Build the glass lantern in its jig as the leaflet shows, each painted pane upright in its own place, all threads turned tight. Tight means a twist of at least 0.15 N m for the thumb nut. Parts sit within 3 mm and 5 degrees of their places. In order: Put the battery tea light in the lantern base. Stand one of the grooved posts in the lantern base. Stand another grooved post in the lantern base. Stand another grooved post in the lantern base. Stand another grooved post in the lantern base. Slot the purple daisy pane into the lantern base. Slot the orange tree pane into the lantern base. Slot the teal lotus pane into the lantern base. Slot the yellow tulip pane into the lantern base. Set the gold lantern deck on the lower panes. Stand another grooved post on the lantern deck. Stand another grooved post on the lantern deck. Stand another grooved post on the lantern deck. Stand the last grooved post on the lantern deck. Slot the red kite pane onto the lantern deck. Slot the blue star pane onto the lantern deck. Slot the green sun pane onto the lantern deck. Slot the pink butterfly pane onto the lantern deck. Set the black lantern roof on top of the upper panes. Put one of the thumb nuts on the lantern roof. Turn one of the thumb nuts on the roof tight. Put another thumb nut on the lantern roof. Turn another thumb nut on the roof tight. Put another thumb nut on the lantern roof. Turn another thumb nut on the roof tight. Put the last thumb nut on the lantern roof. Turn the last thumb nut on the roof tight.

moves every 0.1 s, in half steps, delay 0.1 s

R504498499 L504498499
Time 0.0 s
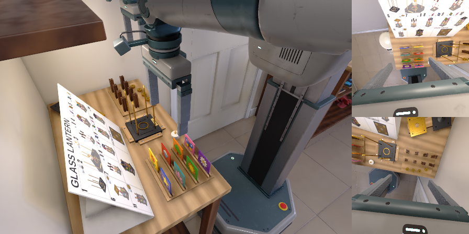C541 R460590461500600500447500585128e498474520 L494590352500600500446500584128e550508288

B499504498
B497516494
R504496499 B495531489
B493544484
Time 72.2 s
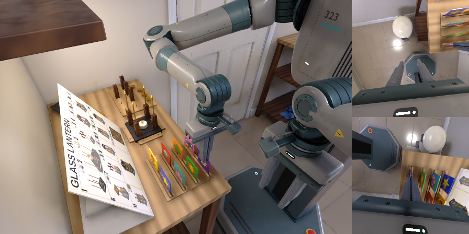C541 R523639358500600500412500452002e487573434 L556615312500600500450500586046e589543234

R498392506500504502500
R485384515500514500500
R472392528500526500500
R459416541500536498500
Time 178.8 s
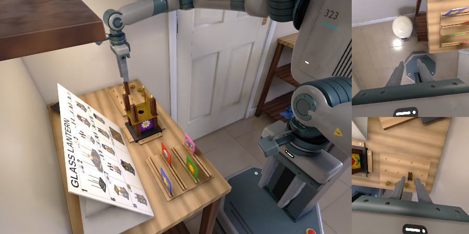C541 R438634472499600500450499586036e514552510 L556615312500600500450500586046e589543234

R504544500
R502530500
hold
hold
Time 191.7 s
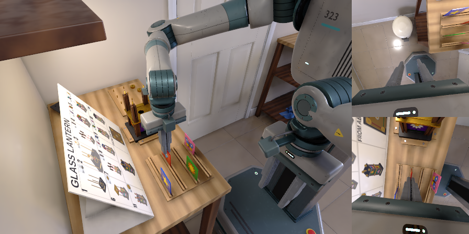C541 R491640366500600500588500548002e489573451 L556615312500600500450500586046e589543235

R500412502500498502500e485448493
R500388504500496500500
R497380514502486500500
R490386523502474500500
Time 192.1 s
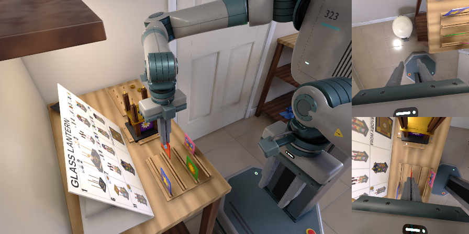C541 R491624367500600499586501550002e486563452 L556615312500600500450500586046e589543235

R485408531502462500500
R483428537502456500500
R481442539502454500500
R479448540500454500500
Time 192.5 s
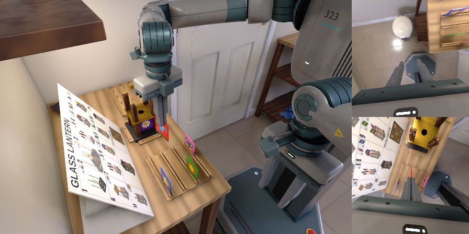C541 R488612372499600500574500567002e486557455 L556615312500600500450500586046e589543235

R479450538500452500500
R481450539500452500500
R481450539502452502500
R481452541502454502500
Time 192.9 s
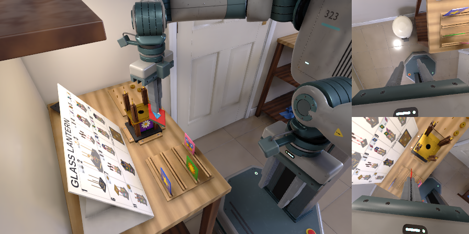C541 R484602379499600500550500586002e486551462 L556615312500600500450500586046e589543235

R479452538502452502500
R479454538502452500500
R481460539500452500500
R481470539500454502500
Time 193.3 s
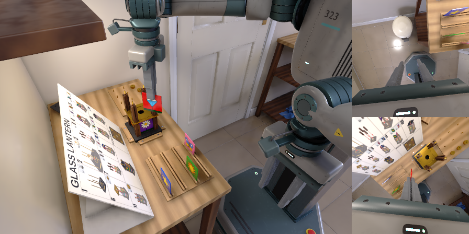C541 R480595385499600500524500597002e488546468 L556615312500600500450500586046e589543235

R481482541500454502500
R481492539502454502500
R479498538502452502500
R479502538502452502500e513498535
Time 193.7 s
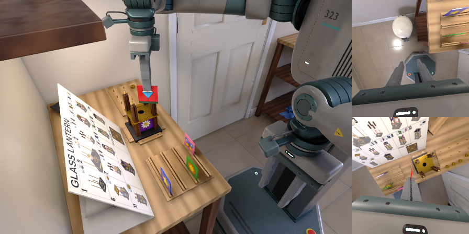C541 R476593392498600500497500600002e490546473 L556615312500600500450500586046e589543235

R481502539500452502500e515496537
R481502539500452500500
R481502539500454500500
R481502537500456502500
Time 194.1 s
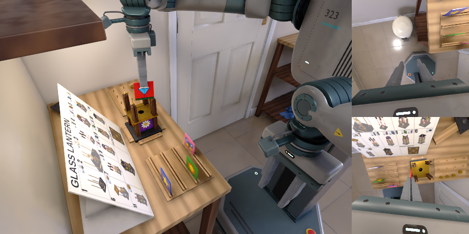C541 R473594398498600499473500596002e492545478 L556615312500600500450500586046e589543235

R483502531500460502500
R488504525500468502500
R493510517500478502500
R497516510
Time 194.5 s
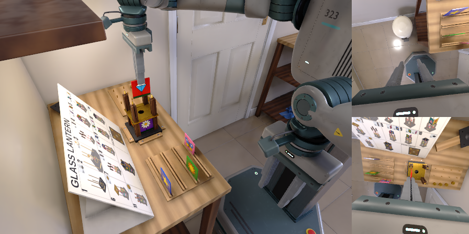C541 R470595403497600498451500587002e494545484 L556615312500600500450500586046e589543235

R500522504
R502524500500498500500
hold
hold
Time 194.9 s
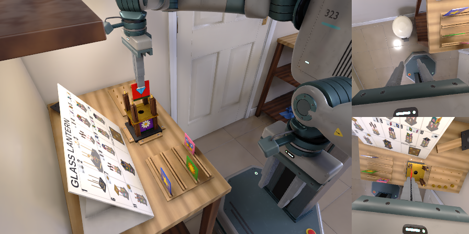C541 R470599404497600498449500586002e495547485 L556615312500600500450500586046e589543235

R502500500
hold
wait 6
R504498496
R505498492
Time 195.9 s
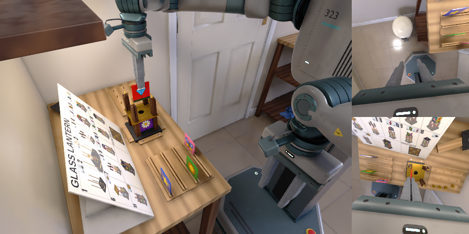C541 R470599404497600498449500586002e495547485 L556615312500600500450500586046e589543235

R507498489
R507500491
R504504494
R504506496
